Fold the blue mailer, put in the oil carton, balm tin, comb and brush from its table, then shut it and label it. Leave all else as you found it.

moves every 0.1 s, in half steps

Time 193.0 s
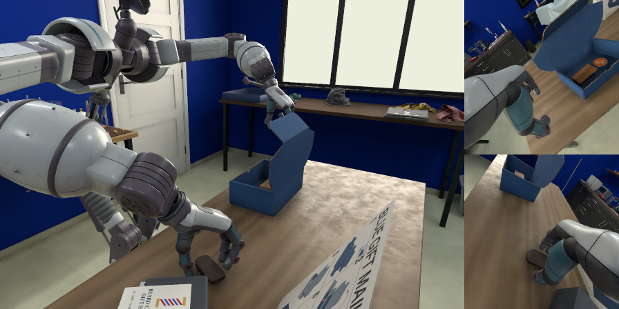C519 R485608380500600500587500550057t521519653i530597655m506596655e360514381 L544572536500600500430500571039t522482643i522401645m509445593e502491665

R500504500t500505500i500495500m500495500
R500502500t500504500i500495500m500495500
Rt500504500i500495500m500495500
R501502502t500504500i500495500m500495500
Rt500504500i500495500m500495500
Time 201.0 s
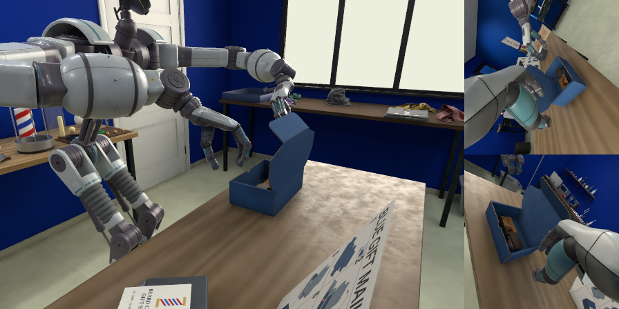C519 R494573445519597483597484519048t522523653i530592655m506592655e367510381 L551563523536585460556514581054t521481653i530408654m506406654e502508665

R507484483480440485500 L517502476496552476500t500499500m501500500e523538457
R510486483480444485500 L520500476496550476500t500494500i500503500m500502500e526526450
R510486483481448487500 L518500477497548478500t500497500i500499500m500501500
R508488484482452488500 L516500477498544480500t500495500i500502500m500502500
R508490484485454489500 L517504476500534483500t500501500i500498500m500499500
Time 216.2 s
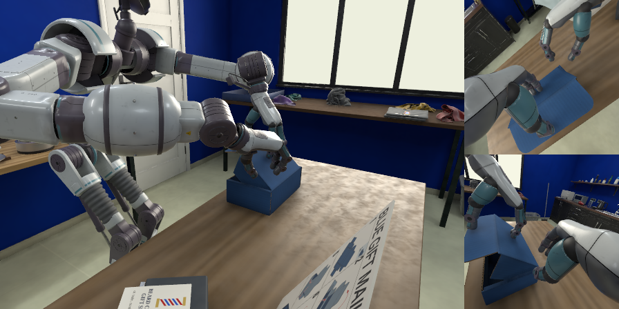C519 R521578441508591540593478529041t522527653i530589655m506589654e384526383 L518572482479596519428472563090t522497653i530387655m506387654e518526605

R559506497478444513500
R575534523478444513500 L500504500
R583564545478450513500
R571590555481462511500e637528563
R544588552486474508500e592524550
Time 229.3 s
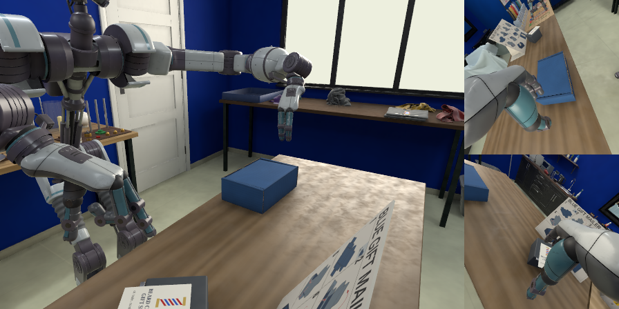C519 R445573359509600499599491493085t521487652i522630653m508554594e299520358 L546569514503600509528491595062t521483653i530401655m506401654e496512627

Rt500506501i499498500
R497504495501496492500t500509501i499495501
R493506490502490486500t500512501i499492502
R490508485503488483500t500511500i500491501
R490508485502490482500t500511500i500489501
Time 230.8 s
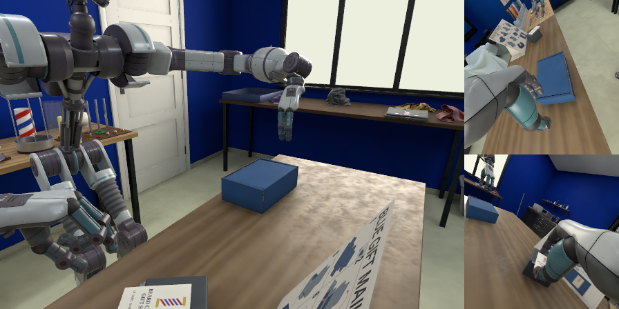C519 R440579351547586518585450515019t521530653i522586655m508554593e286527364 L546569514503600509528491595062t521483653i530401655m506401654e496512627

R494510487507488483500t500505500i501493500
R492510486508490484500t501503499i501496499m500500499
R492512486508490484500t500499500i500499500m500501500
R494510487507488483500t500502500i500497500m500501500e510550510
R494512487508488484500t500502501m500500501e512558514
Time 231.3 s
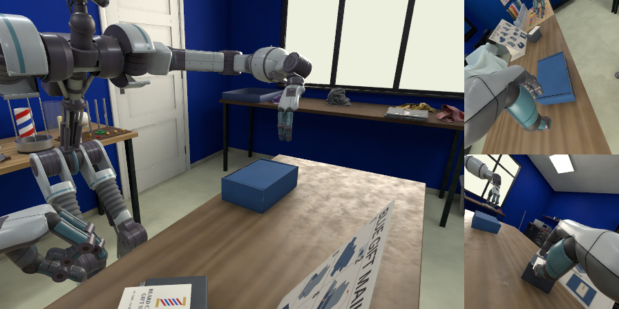C519 R439581348558576529574436519012t522534653i523580655m509555593e288538366 L546569514503600509528491595062t521483653i530401655m506401654e496512627

R495512486510490486500t500501500i499500500e518564515
R495512486510490486500t500506499i501494499m500499498e521566517
R494512487510488486500t500502500i500499500m500500499e527566518
R494512485508488484500t500504499i500497499e531564517
R495512486510488486500t500508498i501494498m500500497e535564519
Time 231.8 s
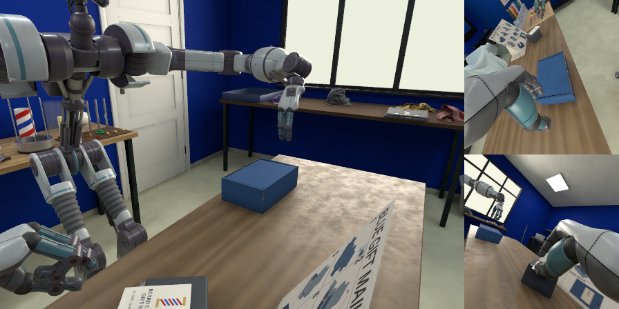C519 R437583344565564541562424520006t522539653i524576654m509554592e293555371 L546570514503600509528491595062t521483653i530401655m506401654e496512627

R496512488511488488500t500499500i500502500m500500501e541564520
R495512486510490486500i499503501e544562521
R495514486510490486500e548558520
R496514488511488488500e551552518
R506514491509490491500e551542513
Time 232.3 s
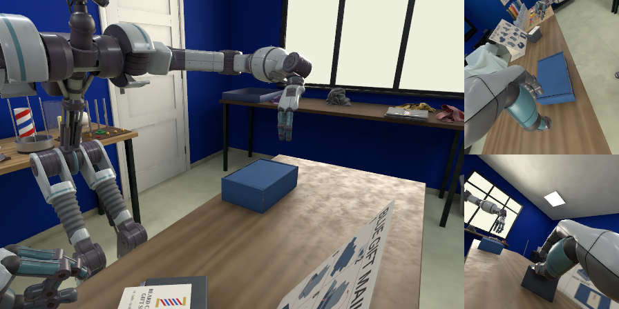C519 R436586341567551553550415518008t522538653i523578655m509554593e305571376 L546569514503600509528491595062t521483653i530401655m506401654e496511627

R517516496505494497500e547534511
R527518500e547532511
R534520503e546532514
R524514503500500500500
hold
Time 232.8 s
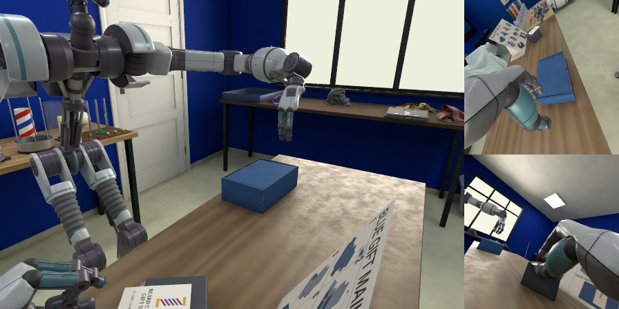C519 R442590341567549556548414517008t522538653i523578655m509554593e317579380 L547570514503600509528491595062t521483653i530401655m506401654e496512627

hold
hold
hold
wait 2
R501500502
hold
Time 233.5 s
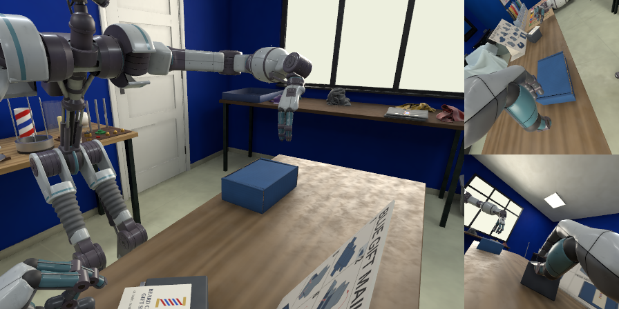C519 R442590341567549555549414517008t522538653i523578655m509554593e316579380 L547569514503600509528491595062t521483653i530401655m506401654e496512627

hold
hold
R516518498497500500500
R530532498493500500500
R537526501
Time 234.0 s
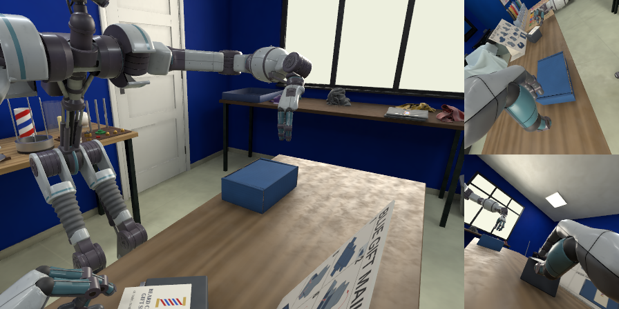C519 R446594341567551554548415520008t522538653i523578655m509554593e320581380 L546569514503600509528491595062t521483653i530401655m506401654e496512628

R533510501
R528502502
R528500502
R530498501
R528500502t500501500i500499500
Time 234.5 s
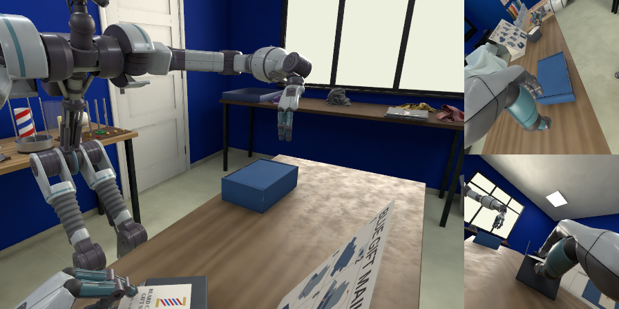C519 R454595342567551554549415520008t522538653i523578655m509554593e328581380 L546569514503600509528491595062t521483653i530401655m506401654e496512627

Rt500504500i501496500
R502502499t500503500i500497500m500500499
R493502497t499500500i500500501m499500500
R494502499t500502500i500498500m499500500
R497502500t500503500i501495500m500500501
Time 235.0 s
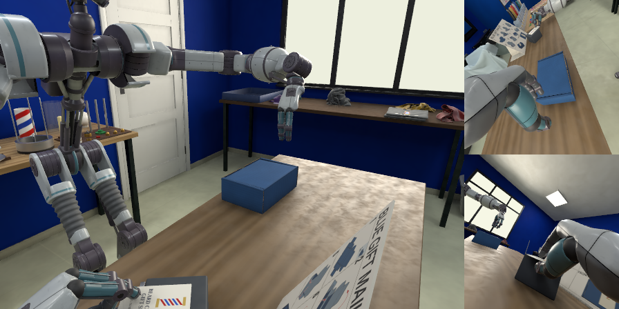C519 R455595342567551554549415520004t521541653i524575655m508554593e329581380 L546569514503600509528491595062t521483653i530401655m506401654e496512627

R499502498i501494500m501500500
Rt500504500i501495500
Rt499504500i500495500
R500494500i500494500
R500486500t500504500i500499500e494492495
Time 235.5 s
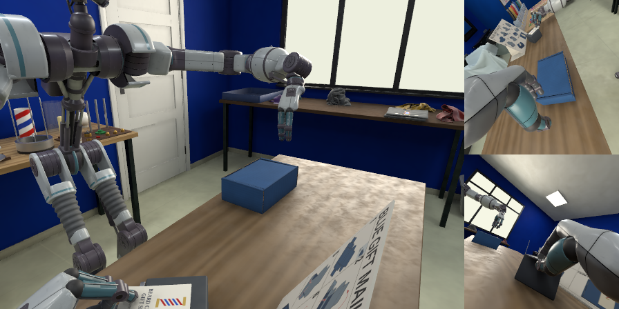C519 R455594341567551554549415520000t521545653i524568656m509554593e329581380 L546569514503600509528491595062t521483653i530401655m506401654e496512627

R500484500t500505500e493490493
R500480500t501502499i501495498
R496460501t500504498i501492497m500500496
R493434500i501492498
R493424500t501505498m500499496e479478483
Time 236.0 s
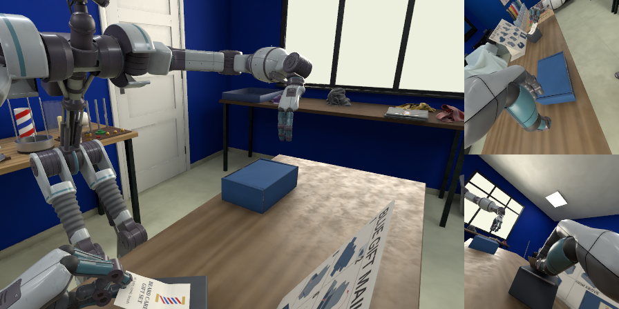C519 R454583341567551554549415520000t521547653i525564654m509554589e326579378 L547570514503600509528491595062t521483653i530401655m506401654e496511627

R493428497t500504499i500497500m500500496e481476484
R494456499m500500496e489486491
Rm500500496e498498497
Rt501504499m500500496
R502500499
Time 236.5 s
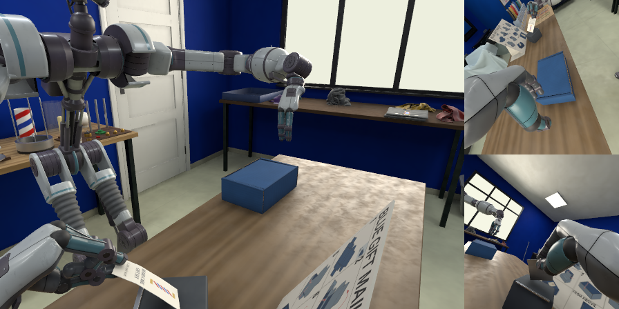C519 R453576341567551554549415520000t521548653i525564655m509554583e323575376 L547570514503600509528491595062t521483653i530401655m506401654e496512627

hold
Rt501505499m500501498
R502480506
R507442517502504499500
R515420538503508500500e466488497
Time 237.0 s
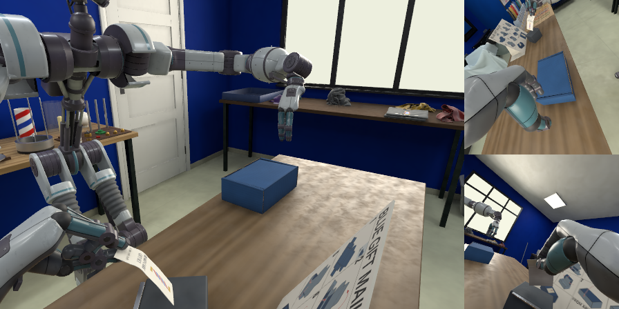C519 R455567344568551553549415519000t521548653i525564655m509555581e322575375 L547570514503600509528491595062t521483653i530401655m506401654e496512627

R524424566503512500500e458492503
R533436582504514499500e460502509
R536448590506516498500e465508513
R537460591506516498500e469510512
R538464593506516498500e474506511
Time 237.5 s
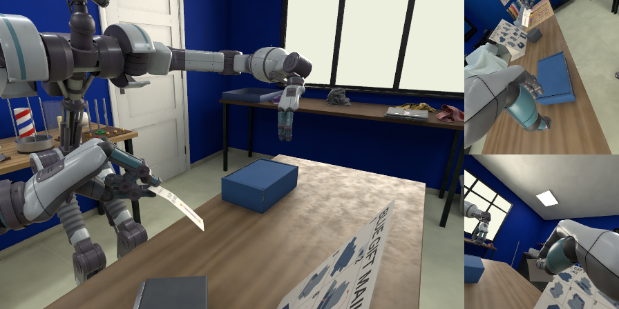C519 R464552366574550545552415509000t521548653i525564655m509555581e312574376 L546570514503600509528491595062t521483653i530401655m506401654e496512627

R538470596506518498500e481502508
R539472597506518498500e484496502
R530482577506514498500e490494497
R515490538
hold
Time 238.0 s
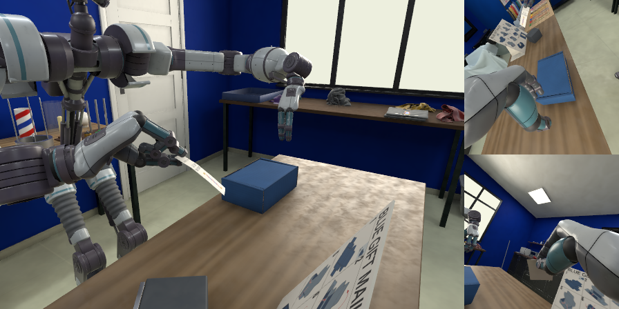C519 R471547384579548539552414499000t521548653i525564655m509555581e308572376 L547569514503600509528491595062t521483653i530401655m506401654e496512627

hold
hold
hold
hold
R503500500
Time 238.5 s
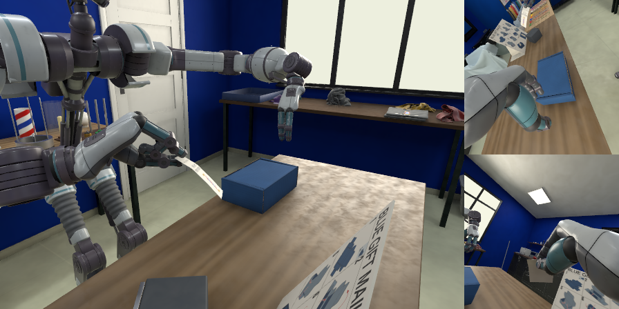C519 R471547383579547539552414499000t521548653i525564655m509555581e308573376 L546569514503600509528491595062t521483653i530401655m506401654e496512627

R508504504500502500500
R516506508502504499500
R525510514502506499500t502504499e512500496
R533512519502506499500e516494491
R538514522502508499500
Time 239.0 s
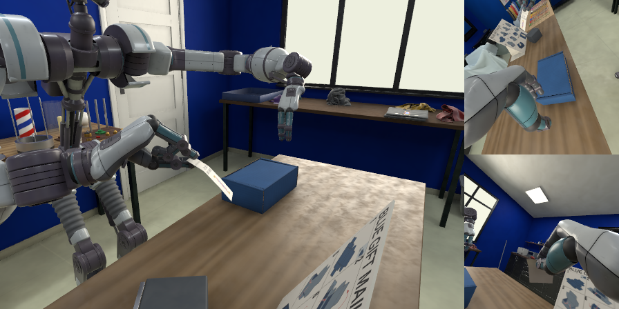C519 R477549387581546536551414496000t521548653i525564655m509555581e311573376 L546569514503600509528491595062t521483653i530401655m506401654e496512627

R541516527503510500500
R542518532503510500500e525488487
R544518535502510499500e528484485
R546520538502510499500
R550520543503512500500
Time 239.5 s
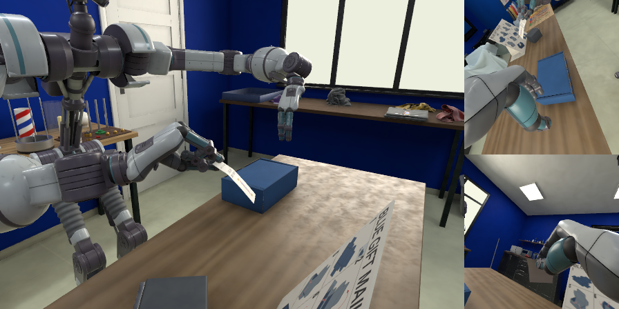C519 R490554396584545530550414489000t521548653i525564655m509555581e319571373 L546569514503600509528490595062t521483653i530401655m506401654e496511627

R554520553504514499500
R559522563503514498500e559494490
R562528578503516498500e574514504
R563528586504518499500e579532518
R557526587504518499500e576544532
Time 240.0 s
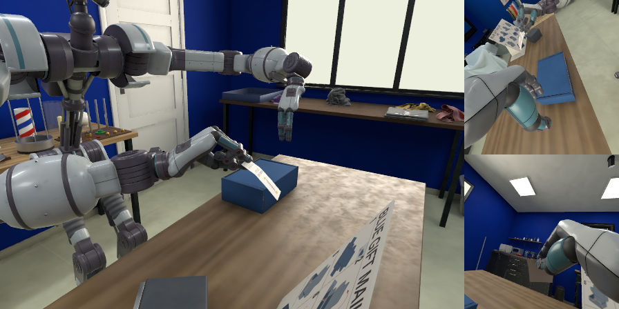C519 R506561415588543519546414478000t521548653i525564655m509555581e336572373 L546570514503600509528490595062t521483653i530401655m506401654e496512627

R548522589504516499500e574550543
R540518592503516498500e569554549
R536518592503516498500e568554555
R531518596503516498500e566548556
R525516598503516498500e565542557
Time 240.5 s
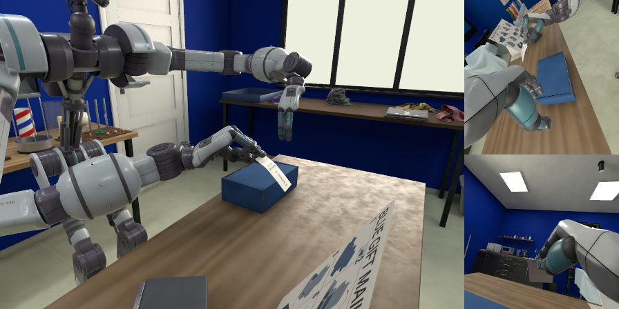C519 R516566440591540508541414469000t521548653i525564655m509555581e355586386 L546569514503600509528490595062t521483653i530401655m506401654e496512627

R517514601503514498500e563536556
R510512601504514499500e562528554
R503512598506514498500e562522550
R498510594505514497500e558516545
R494512585503512498500e553512541
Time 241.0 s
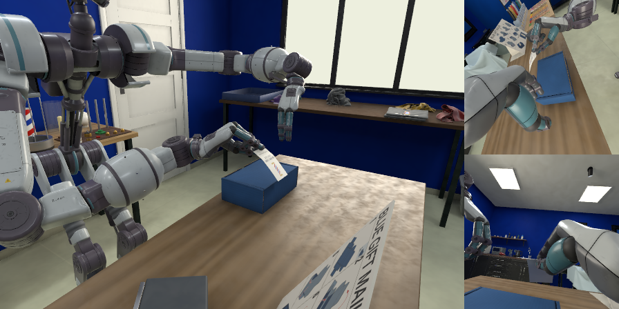C519 R517569466593538498534415460000t521548653i525564655m509555581e372593400 L546569514503600509528490595062t521483653i530401655m506401654e496512627

R491506575502510499500e544506535
R488506562502508499500e538504530
R487506551502506499500e532502524
R489506540502506499500e525502519
R492502530e520500515
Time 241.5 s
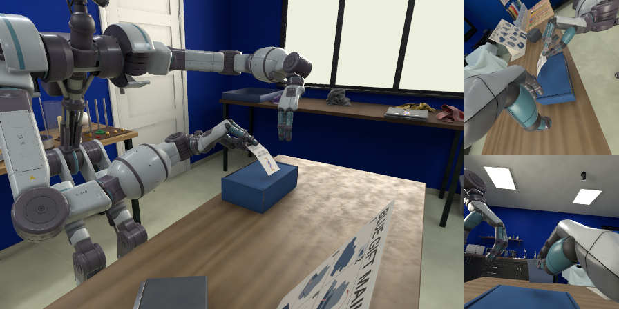C519 R514570480593536492530415457000t521548653i525564655m509555581e381595408 L546569514503600509528491595062t521483653i530401655m506401654e496511627

R494502519500502500500e511500509
R497500510e505500504
R500500503
Rt503505499
hold
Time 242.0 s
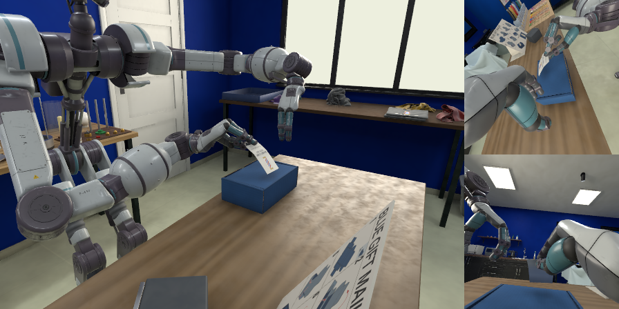C519 R513570481593537492530415457000t522548653i525564655m509555581e383595409 L546569514503600509528491595062t521483653i530401655m506401654e496511627

hold
R499518496503500498500 L490506458503512498500
R498538494507500495500 L480514416506526498500
R498548494509500496500 L472522397509532499500
R498542497508500497500e486512508 L469522404508530497500
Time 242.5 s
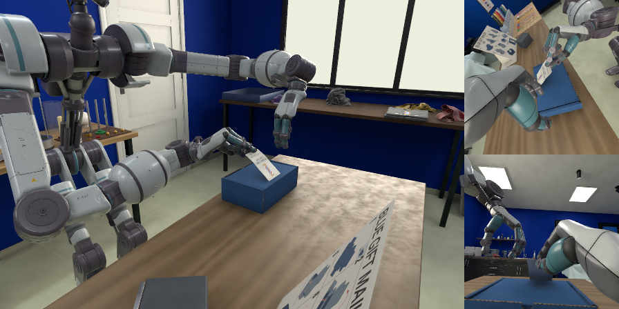C519 R513578481594535493527417452000t522548653i525564655m509555581e379597411 L542573497506599512545486588062t521483653i530401655m506401654e504517615

R490540507504500502500e487510506 L463526416508526497500
R485538510505500507500e487512509 L454530427506522498500
R485538510506500508500e485514510 L444540437502514499500e518518453
R489536508506500508500e487512509 L440546449
R493524505505500507500e492506506 L459544473
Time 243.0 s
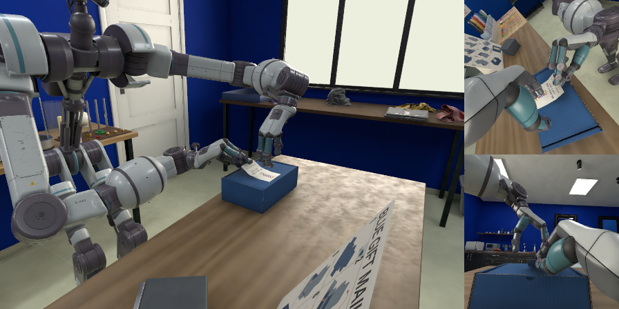C519 R510588483592540495532421448000t522548653i525564655m509555581e376601413 L529583480510598515556482581062t521483653i530401655m506400654e511523600

R497508502 L484538494
L495536503
L496534505
L500520503
L501518504
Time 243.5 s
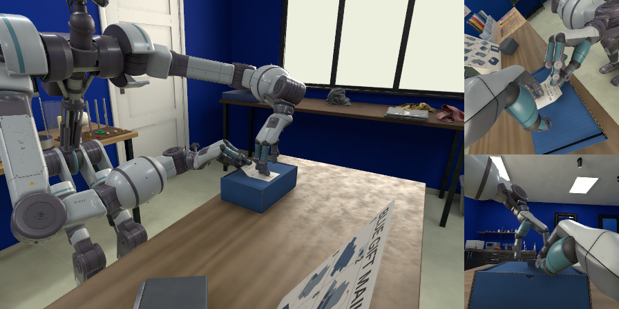C519 R509588483591541495532421448000t522548653i525564655m509555581e375601413 L527588480509599513556484581061t521483653i530403654m506401654e510526600

L501518504503500498500
Li500497501
Li501496501
Rt501504498i500497499
R502498499t500501500i500499500 L502518503i501495501
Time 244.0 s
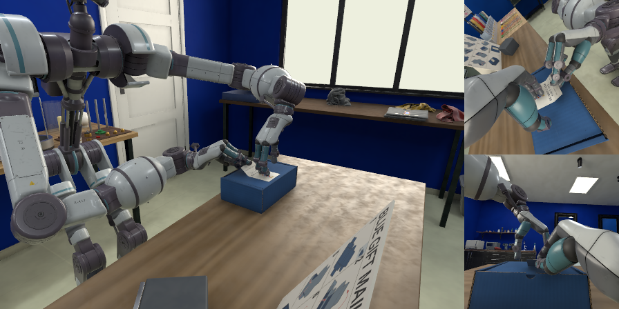C519 R509588483591541495532421448000t522547653i525564655m509555581e375601413 L527588480509599512556485582061t521483653i530403654m506401654e510526600

Rt500499500i500501500 Li501494501
R500496497 L501520504
R500496497501500502500
R500494497508500511500i500501501 Li500493501
R499496498515500521500t500499500i499503501
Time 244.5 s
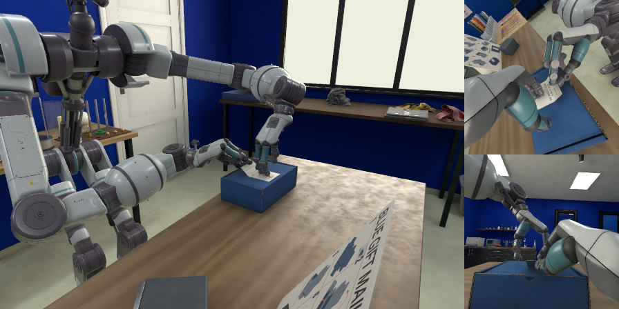C519 R509588483589546497537425445000t522545654i525566656m509555581e375601413 L527588480508599512556485582061t521483653i530403654m506401654e510526600

R497494502517500525500t500495499i499507500m500500502 Li500492501
R492496506516500523500t500491499i499511500m500499507
R484494511513500515500t500489499i498514501m500500507 Li501492501
R478494518507500510500t501491499i499507500m500500507e501504504 Li500492501
R475492520503500505500t502492499m500500503 Li499492501
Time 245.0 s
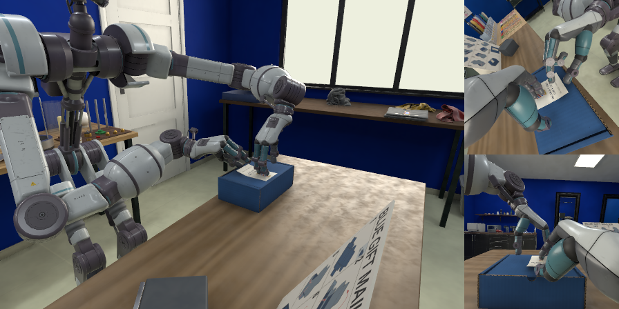C519 R505587485581558502547437438013t521533653i523579656m509555589e376602415 L527588480508599512557485581062t521483653i531401655m506401654e510526600

R473492514t501499500m500500503 L508518501i498493500
R465486485t500504501i500500499m500500503 L524512503i498493500
R455476453499500498500t500506501 L539504504
R452474436498500497500t500506501e449478438 L542502512i497497500
R455474432498500497500t500504500 L532504514i498501500
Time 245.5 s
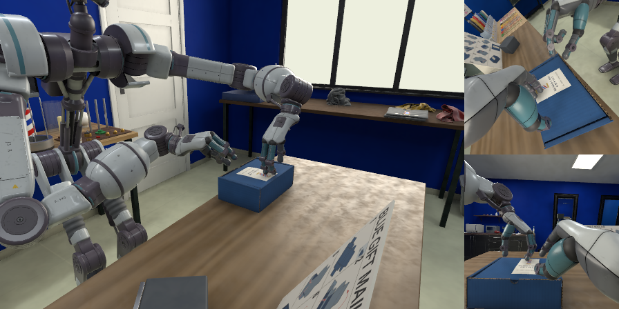C519 R494581476582557502546436438009t522537653i523578655m509555592e368601408 L534588482509599513557484581066t521483653i529393655m506401654e510526599

R463472430498500497500 L505504494i498504500
R471474427498500497500 L476504466i499506500
R478476420497500495500 L462504449i500505500
R482478415497500495500e449458438 L460504450i501503500e511504468
R485478415497500495500e452454438 L458504478
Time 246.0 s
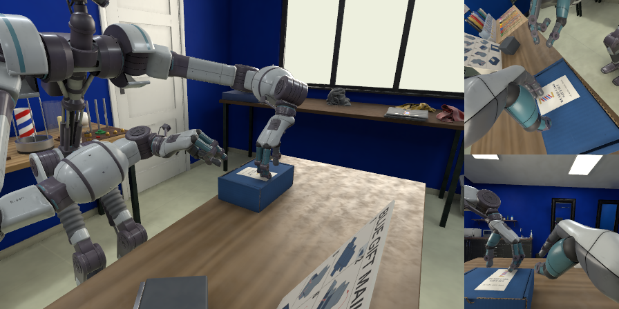C519 R487574455584554500543433440007t522538653i523578655m509555592e353592392 L527588473510598514556483581061t521483653i529403654m506401654e512527594

R490478419 L460504513
R494486453499500498500 L466504531
R498494487 L475504534i501498500
L500502539
L523502547i501498501
